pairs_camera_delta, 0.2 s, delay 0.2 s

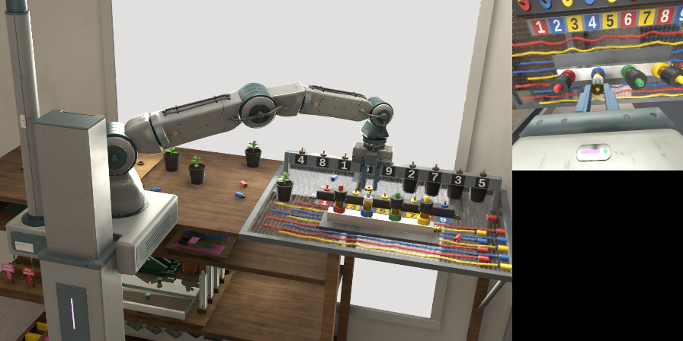R 328 42 1969, -3 92 39, 97 13 -21, 22. Base. Camera 962, 3 -92 -40

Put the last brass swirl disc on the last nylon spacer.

position x=+1 y=+15 z=+10 rotation rx=-0.1 ry=+0.1 rz=+0.0 grip=-6
